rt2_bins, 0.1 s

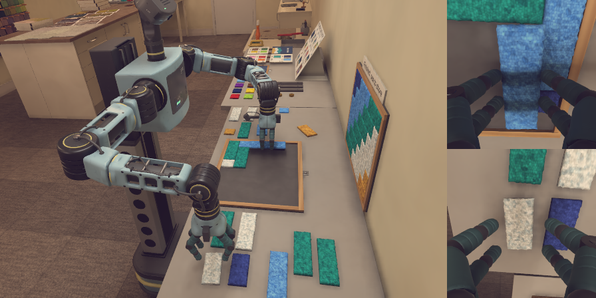R 342 -535 64, 0 1 -100, 99 10 0, 52, tips 19 -33 131, 19 34 132, -19 34 131, -19 -34 131. L 443 24 52, 0 0 -100, -3 100 0, 43, tips 19 29 131, 19 -30 131, -19 -30 131, -19 30 131. Base. Camera 515 -1057 711, -19 82 -53, 98 18 -7

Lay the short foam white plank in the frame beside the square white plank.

0 128 128 128 128 128 128 137 128 128 128 128 128 128 128 128 128 128 128 128 128 128 128 128 128 128 190 128 128 128 128 128 128 128 128 128 128 128 128 128 128 128
